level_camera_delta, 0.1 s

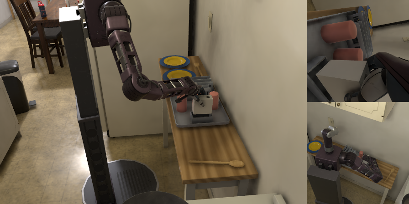R 204 751 1157, 57 82 4, -7 0 100, 39, tips 12 13 105, 18 64 105, 3 65 105, -10 65 102, -23 63 92. Base. Camera 871, -2 54 84, 100 4 0

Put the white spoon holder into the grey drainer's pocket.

R499512501498500498485t500516497i500491498m500495499r500498500l500499500 B500500500
